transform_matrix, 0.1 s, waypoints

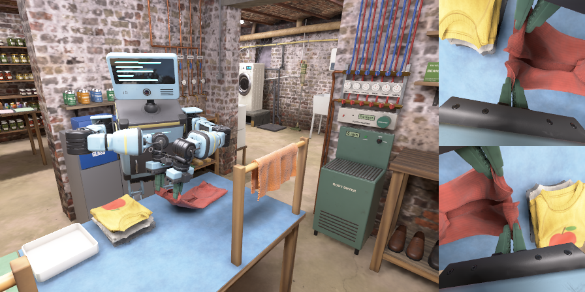R 477 -55 948, 15 -10 -98, 43 -89 16, 7. L 573 -4 947, -5 -17 -98, -44 89 -14, 5. Base. Camera 1490 -246 1478, -86 41 -32, 43 90 1
right matrix: 0.893 0.427 0.145 0.477 0.443 -0.891 -0.104 -0.055 0.085 0.157 -0.984 0.948; gripper: 0.007
left matrix: -0.898 -0.437 -0.046 0.573 -0.423 0.889 -0.174 -0.004 0.117 -0.137 -0.984 0.947; gripper: 0.005
base: 0.000 0.000 0.000

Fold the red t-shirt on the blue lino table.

right matrix: 0.893 0.430 0.130 0.478 0.440 -0.896 -0.059 -0.057 0.091 0.110 -0.990 0.965; gripper: 0.006
left matrix: -0.898 -0.436 -0.059 0.574 -0.426 0.896 -0.127 -0.007 0.109 -0.089 -0.990 0.964; gripper: 0.000
base: 0.000 0.000 -0.001
